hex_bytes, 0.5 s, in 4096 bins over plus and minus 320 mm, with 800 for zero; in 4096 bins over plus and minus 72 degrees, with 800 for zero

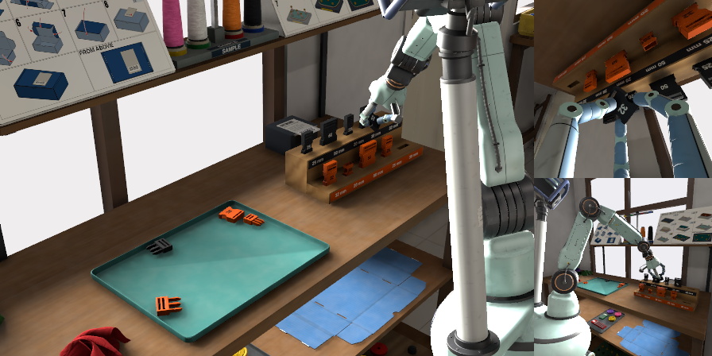R 279 694 1695, -23 83 51, -89 -38 23, 34, tips 0 -19 144, 26 11 146, -25 10 146. Base. Camera 879, 0 46 89, 100 1 0

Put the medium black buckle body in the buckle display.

52175996D6C780E9AADDA800800800800800800800800800800800800
